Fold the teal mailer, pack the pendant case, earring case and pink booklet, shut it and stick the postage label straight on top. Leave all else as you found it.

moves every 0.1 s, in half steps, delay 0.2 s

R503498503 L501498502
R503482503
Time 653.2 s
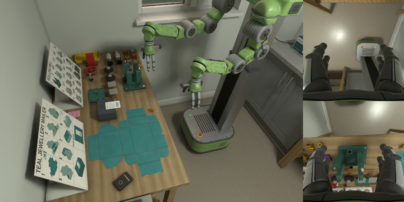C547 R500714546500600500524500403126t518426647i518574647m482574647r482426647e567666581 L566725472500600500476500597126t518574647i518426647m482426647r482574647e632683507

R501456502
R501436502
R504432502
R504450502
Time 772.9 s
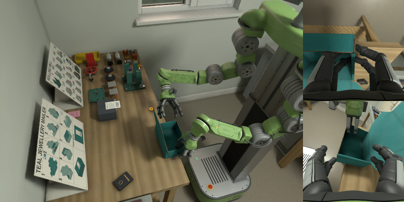C547 R532729439515549414416460463112t518427647i518555647m482555647r482445647e599691489 L546748391473596496525503403000t518508643i518492643m482493644r482509643e637708392

R501488476502488527500i500495500m500496500r500504500
R501488476502488527500i500495500m500496500r500504500 Li500526486m500532479
R501492473500486526500i500495500m500496500r500504500
R500496469499486524500i500495500m500496500r500504500
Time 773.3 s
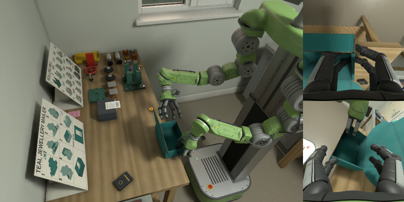C547 R532726434513552415430445455107t518427647i518549647m482550647r482449647e601692487 L546748391473596496525503403000t518508643i518492643m482493644r482509643e637708392

R498498466498484525500i500495500m500496500r500505500
R499502467499484524500i500495500m500495500r500505500
R500502466499484524500i500495500m500495500r500505500
R500502466499484524500i500495500m500495500r500505500
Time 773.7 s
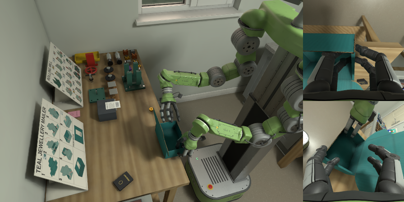C547 R531725427512554417449432448100t518427647i518543647m482545647r482455647e600693485 L546748391473596496525503403000t518508643i518492643m482493644r482509643e637708392

R500500466499484524500i500495500m500495500r500505500
R500500466499486527500i500495500m500495500r500505500
R500502466498486525500i500495500m500495500r500505500
R499502464499484524500i500495500m500495500r500505500
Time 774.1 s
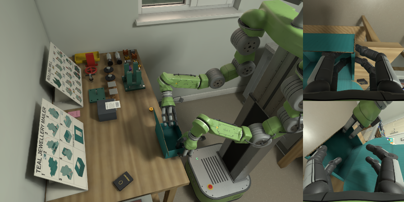C547 R531726421513556418465425444096t518426647i518538647m482540647r482460647e599694484 L546748391473596496525503403000t518508643i518492643m482493644r482509643e637708392

R497500461498486523500i500495500m500495500r500505500
R494500455499490521500i500495500m500495500r500505500
R495500453498490520500i500495500m500495500r500505500
R495500450498490520500i500495500m500495500r500505500
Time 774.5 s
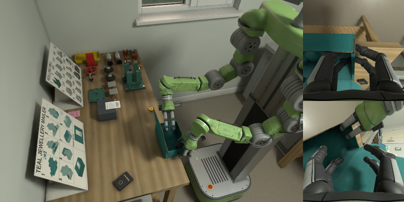C547 R530726413512557419486420442090t518426647i518533647m482535647r482465647e598696482 L546748391473596496525503403000t518508643i518492643m482493644r482509643e637708392

R495500450497492521500i500495500m500494500r500506500
R495500450497492521500i500495500m500494500r500506500
R493500451497492521500i500495500m500494500r500506500
R495502453497492518500i500495500m500494500r500506500
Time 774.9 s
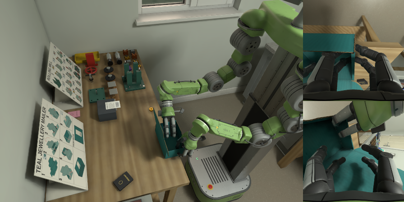C547 R529727402509557419502418443084t518426647i518527647m482529647r482471647e596696478 L546748391473596496525503403000t518508643i518492643m482493644r482509643e637708392

R501506460499496511500i500495500m500494500r500506500
R506510469i500495500m500494500r500506500
R511514475i500495500m500494500r500506500
R511512475i500495500m500494500r500505500
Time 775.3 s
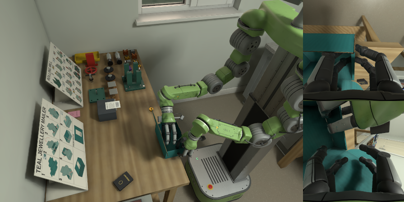C547 R528727392507557418515418444079t518426647i518521647m482522647r482478647e594697475 L546748391473596496525503403000t518508643i518492643m482493644r482509643e637708392

R511512475i500495500m500494500r500505500
R511512475i500495500m500494500r500505500
R508508485i500495500m500494500r500505500
Ri500495500m500494500r500505500
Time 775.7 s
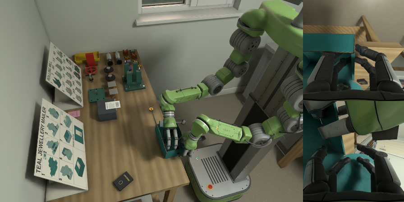C547 R530731386507557418515418444072t518426647i518515647m482514647r482485647e594698473 L546748391473596496525503403000t518508643i518492643m482493644r482509643e637708392

Ri500494500m500494500r500505500
Ri500494500m500494500r500505500
Ri500494500r500506500
Rt500518501i500490495m500489494r500511495
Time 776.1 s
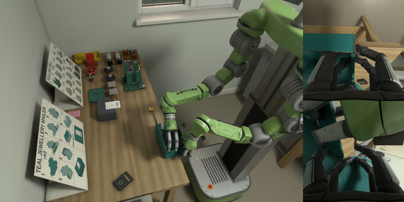C547 R530731385506557418515418444067t518426647i518510647m482508647r482490647e595698472 L546748391473596496525503403000t518508643i518492643m482493644r482509643e637708392

Rt500532502i500475485m500473484r500526485
Rt500508499i500500501m500498499r500503499
Rt500501498
Rt500500498m500499500r500501500
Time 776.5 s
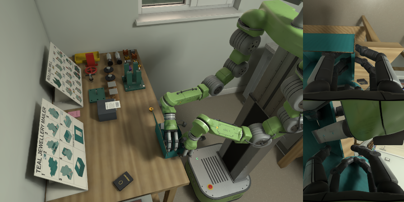C547 R530731385506557418515418444027t518449649i518492639m482505646r482494646e595698472 L546748391473596496525503403000t518508643i518492643m482493644r482509643e637708392

Rt500510499i500506502m500499499
Rt500510499
Rt500507500i500501500 Lt501479488r500467477
Rt500506500
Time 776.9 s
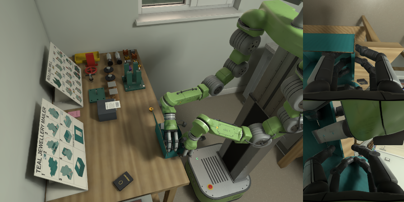C547 R530731385506557418515418444038t518449647i518503647m482506647r482493647e595698472 L546748391473596496525503403000t518508643i518492643m482493644r482509643e637708392

Rt500505500m500497499r500503499
Rt500505500
Rt500505500
Rt500505500
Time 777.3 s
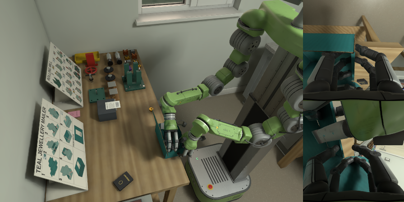C547 R530731385506557418515418444029t518459646i518504647m482507647r482493647e595698472 L546748391473596496525503403000t519508643i518492643m482493644r482509643e637708392

Ri500495497m500494497r500506497
Rt500505499i500491496m500490495r500510495
Rt500506499i500491496m500489495r500511495
R499496506m500490496r500510496
R496490514i500497499m500489496r500511496
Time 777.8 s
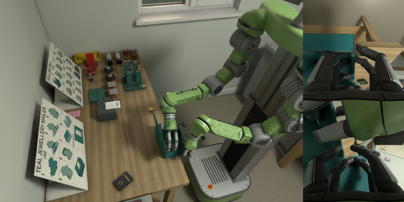C547 R530731385506557418515418444017t518464646i518497643m482506646r482494646e595698472 L546748391473596496525503403000t519508643i518492643m482493644r482509643e637708392

R497480515t500504499m500488495r500512495
R499472511t500505499i500499499m500487494r500513494
R501474502t500500501i500510504m500498500r500502500
R502484499t500502502
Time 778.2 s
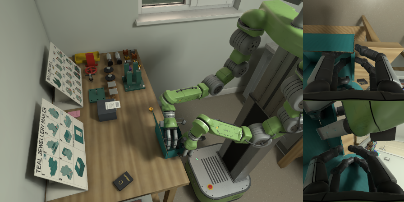C547 R530729388506557418515418444009t518469645i518494642m482506647r482494647e595698473 L546748391473596496525503403000t519508643i518492643m482493644r482509643e637708392

Rt500503502m500499500r500501500
Rm500498499r500502499
Rt500506500m500497499 L501500502
Rt500507500
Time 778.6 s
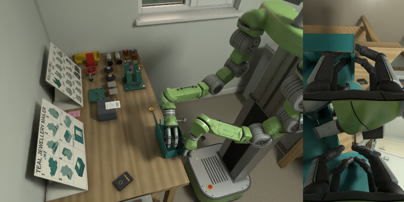C547 R530726388506557418515418444015t518473647i518504646m482507648r482493648e595697473 L546748391473596496525503403000t519508643i518492643m482493644r482509643e637708392

Rt500506499
Rt500506500r500503499
Rt500506500
Rt500505500
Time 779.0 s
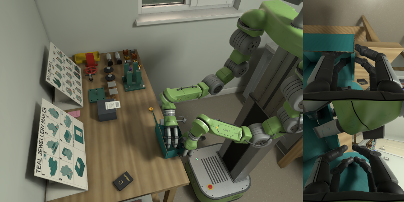C547 R530726388506557418515418444008t518480647i518504646m482507648r482493648e595697473 L546748391473596496525503403000t519508643i518492643m482493644r482509643e637708392

Rt500506500
R501500502t500506500 L500502500
R503502503t500506500 L499504498
R501498502t500506500 L500506497
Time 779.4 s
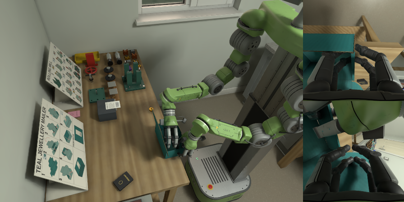C547 R530726388506557418515418444000t518487647i518504646m482507648r482493648e595697473 L546748391473596496525503403000t519508643i518492643m482493644r482509643e637708392

R502490496t500506500
R502488493t500504498i500495498m500492497r500508497
Rt500515492i500478488m500476487r500524487
Rt500508495i500487494m500486493r500514493
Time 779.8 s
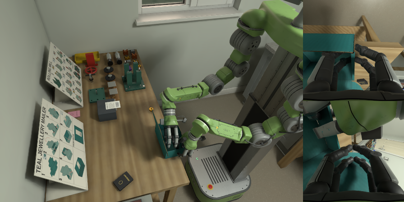C547 R530725387506557418515418444000t518492647i518506647m482506648r482494648e594697473 L545748391473596496525503403000t519508643i518492643m482493644r482509643e637708392

Rt500504499i500495498m500493497r500507497
R502500499t500503499m500494497r500506497
R502502496t500503499i500496498m500494497r500506497
R502506496t500503498r500506497
R502508496m500494497
R502508496
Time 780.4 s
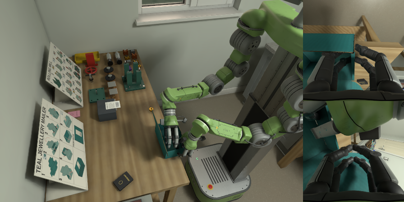C547 R530725387506557418515418444000t518492647i518504647m482506647r482494647e594697473 L545748391473596496525503403000t519508643i518492643m482493644r482509643e637708392

R502508496r500505497
R503506497i500496498m500495497
hold
Rt500503498
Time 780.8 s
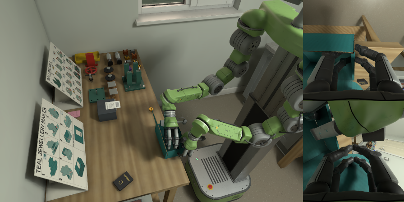C547 R530727386507557418515418444000t518492646i518504646m482506647r482494647e594697473 L545748391473596496525503403000t519508643i518492643m482493644r482509643e637708392

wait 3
Rt500502499
Rr500504498
R500498497m500496498
hold
R500500500
Ri500497499
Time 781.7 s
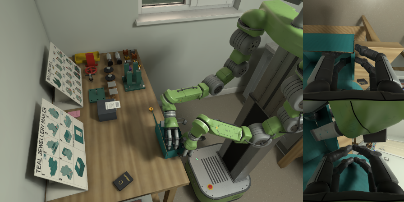C547 R530727386506557418515418444000t518491646i518504646m482506646r482494646e594697472 L545748391473596496525503403000t519508643i518492643m482493644r482509643e637708392

R501504502
R502514499
R500526497
R502534496500498500500
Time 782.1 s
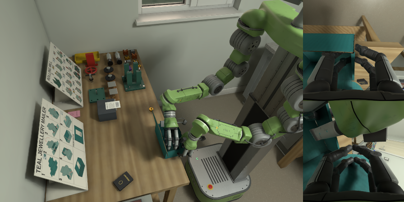C547 R530728386506557418515418444000t518491646i518504646m482506646r482494646e594697472 L545748391473596496525503403000t519508643i518492643m482493644r482509643e637708392

R500534497
R502530499501498502500
R500524500 Lt499479488i501526486m501532479r501467476
R502522499m500496498r500503498
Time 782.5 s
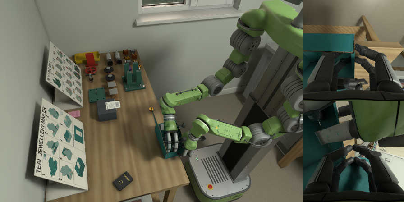C547 R530734385507557418515418445000t518491646i518504646m482507646r482494646e594699472 L545748391473596496525503403000t519508643i518492643m482493644r482509643e637708392

R503524500t500512494i500480488m500479488r500519489 L503506500
R503528500t500521488i500465476m500466476r500533477 L503506500500500503500
R504530499t500523485i500459469m500460470r500537472
R503528497
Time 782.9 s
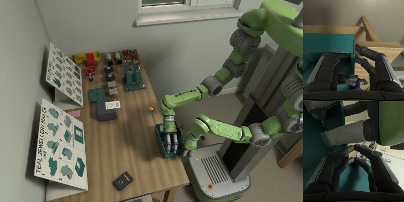C547 R530737385507557418516418445000t518496644i518507647m482507646r482496645e594699472 L545748391473596496525503403000t518508643i518492643m482493644r482509643e636708392

Rm500459470
Rt501519488r500534474
Rm500458469
Ri500457468r500533475 Lt500482490i501523489m501529482r501469480
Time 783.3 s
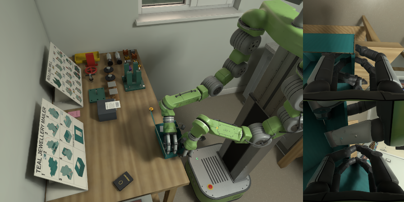C547 R530738385507557418516418444000t518501641i518508647m482508647r482500643e593699472 L545748391473596497525504403000t518508643i518492643m482493644r482509643e637708392

Rm500457468 Lt500486493i501517493m501524487r501474484
Rt500518489r500533476 Lt500489494i501513495m501520489r501478487
Rm500456468 L501508502t500491496i501510497m501517492r501480489
Ri500456468 Lt500492497i501508498m501515493r501482491
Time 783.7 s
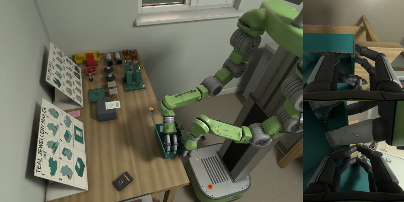C547 R530738385507557418516418444000t518501641i518508647m482508647r482501643e593699472 L545748391473596497525504403001t518508643i518492644m482492644r482509643e637708392

Rr500533475 Lt500493497i501506498m501513493r501484491
Lt500494497i501506498m501513494r501485492
Rt500518488 Li501505498m501513494r501485492
Lt500495498i501505498m501512494r501486493
Li501505499m501511495r501487494
Li501505499m501511495r501487494
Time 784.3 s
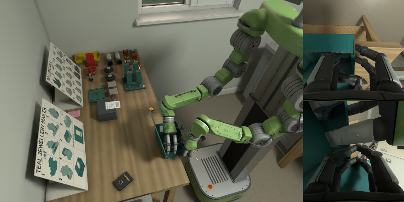C547 R530738385507557418516418444000t518502641i518509648m482509648r482501643e593699472 L545748391472596497525504403002t518509644i518491644m482492645r482509643e637708392

R505514496
R505490496 Lt500496498i501504498m501511495r501487494
R505464506503500500500t500517489i500457469m500457469r500532476 Li501504498m501511495r501488494
R500444544511500507500t501506495i500473482m500472482r500517488 Li501505498m501511495r501488494
R493442586521502513500t500483502i500505496m500503496r500487501 Lt500496499i501505499m501511495r501489495
R490452610528502515500t500469503i500526499m500524499r500467503
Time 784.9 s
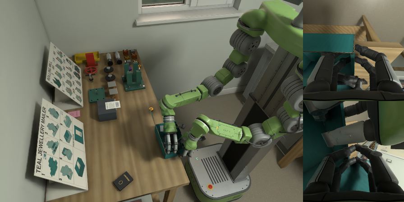C547 R530735386507558419516419443000t518499643i518507647m482509647r482500643e594699472 L545749391472596497525504403002t518509643i518490644m482492645r482509643e637708392

R485462616530502514500i500529501m500526500r500468503 L501504502
R482468616530502514500t500482502 L500502500i501505498m501511495r501489495
R482468616531502513500 L500500500i501505498m501511495r501489495
R483468615531502513500r500496500 Li501505498m501511495r501489495
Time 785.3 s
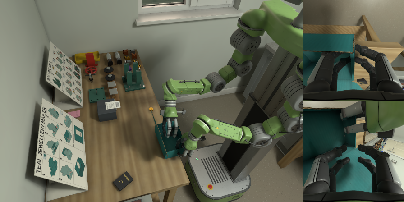C547 R527725410498573432523434428042t518470646i518528646m482528646r482472646e599695479 L546748391472596497525504403003t518509644i518490645m482491644r482509643e637708392

R485468616530502514500 Li501505498m501511495r501489495
R485470616530502514500 Li501505498m501511495r501489495
R485470616531502513500 Li501505498m501512495r501489495
R485470616533502514500 Li501505498m501511495r501489495
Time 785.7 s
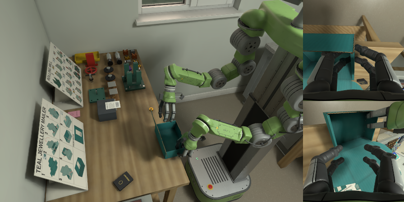C547 R523718434489585449527453416052t518466647i518534646m482534646r482466646e601691483 L545748391472596497525504403003t518509644i518490645m482491644r482509643e637708392

R485470616533502514500 Li501506498m501511495r501489495
R485470616533502514500 Li501506498m501511495r501489495
R486472605529502513500 Li501506498m501511495r501489495
R492482566518502509500 Li501506498m501511495
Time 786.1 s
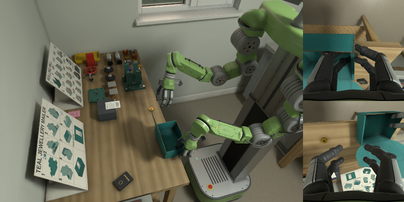C547 R520713456480592466529472408052t518466647i518534646m482534646r482466646e602689485 L545748391472596496525504403003t518509644i518490645m482491644r482509643e637708392

Li501506498m501511495
Li501506498m501511495
R502500499502500499500 Li501506498m501511495
Li501506498m501511495
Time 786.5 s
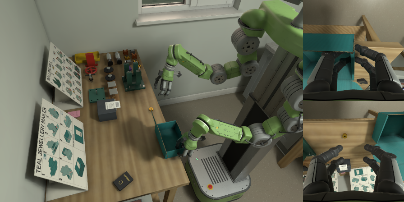C547 R518710470473594478530486406052t518466647i518534646m482534646r482466646e602688487 L545748391472596496525504403002t518509644i518490645m482491644r482509643e637708392

Li501506498m501511495r501490496
Lm501511495 B501499500
Lm501511495 B507496500
Lm501511495 B517491500
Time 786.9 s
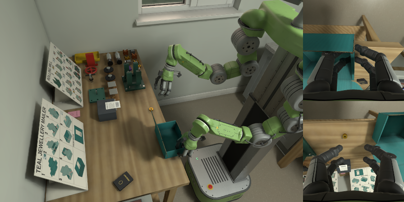C547 R518710470474594478530487405052t518466647i518534646m482534646r482466646e601688487 L545748391472596496525504403002t518509644i518490645m482491644r482509643e637708392

Lt500498499i501503498m501509496r501492496 B529485500
Lt501500500i501501500m501506498r500494498 B540479500
B548474500
Lt500499500 B552472500
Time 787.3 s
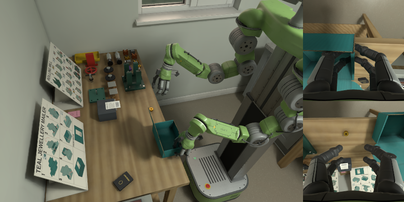C547 R510709472473594479530487405052t518466647i518534646m482534646r482466646e589688489 L537748393471596497525504403003t518509644i518490645m482491645r482509643e625708395

Li500502499m501507497 B552472500
Lt500497499i501503498m501509496r500493497 B550473500
Lt500496498i501505497m501510495r500491496 B545476501
Lt500495498i501506498m501512495r500490496 B537480501
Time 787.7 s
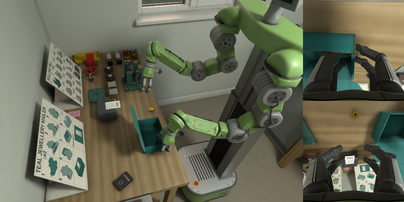C547 R487710478474594478530486405052t518466647i518534646m482534646r482466646e571688494 L514748398472596496525504403004t518510644i518490645m482491645r482509643e607708399

B528486500
Lm501511495 B516492500
Lm501511495
Lm501511495
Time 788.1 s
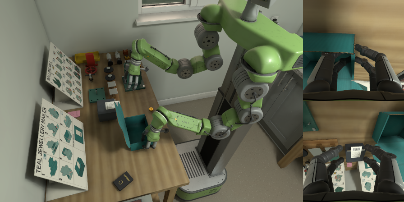C547 R469710482474594478530486406052t518466647i518534646m482534646r482466646e554688498 L497748402472596496525503403003t518509644i518491645m482491645r482509643e590708403

Li501506497m501511495
Lt500499500i501501500m501506498r501495498
Lm501506498
Li501501499m501507497
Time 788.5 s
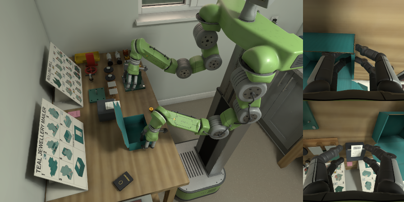C547 R469709481474594478530487406052t518466647i518534646m482534646r482466646e552688498 L497748402472596496525504403003t518509644i518491645m482491645r482509643e589708404

Lt500498499m501507497
Lt500497498i501503498m501509496r501493497
Lt500496498i501505498m501510496r501491496
Lt500495498i501507498m501511495r501490496
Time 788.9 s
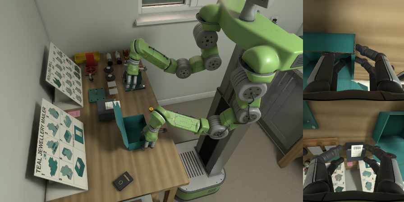C547 R468710482474594478530487406052t518466647i518534646m482534646r482466646e552688498 L495748402472596496525503403004t518510645i518490645m482491645r482510644e588708404

L502498499t500499499i501501499m501507497r501495498
L505498493m501507497
L510498487500502500500t500499500i500501500m501505498r500496499
L508498488t500499500i500501500m500502499r500498499
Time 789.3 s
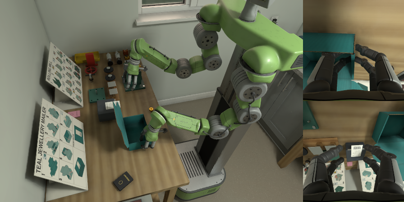C547 R468710482474594478530487406052t518466647i518534646m482534646r482466646e552688498 L496748402472596496525504403003t518510644i518490645m482491645r482509643e588708404

L505500493i500501500m500499500r500500499
Lt500501500i500499500m500499500r500501500
Lt500502500i500498500m500499500r500502500
Lt500503500i500497500m500498500r500502500
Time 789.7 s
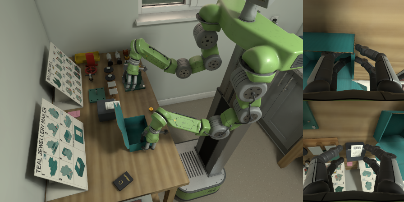C547 R468710482474594478530487406052t518466647i518534646m482534646r482466646e552688498 L497748400472596497524504403005t518510644i518490645m482490645r482510643e589708403

Lt500506500i500493500m500494500r500506501
L503498500t500511501i500488501m500487501r500512502
Lt500511501i500489501m500488501r500511502
Lt500508502i500492501m500491501r500509502
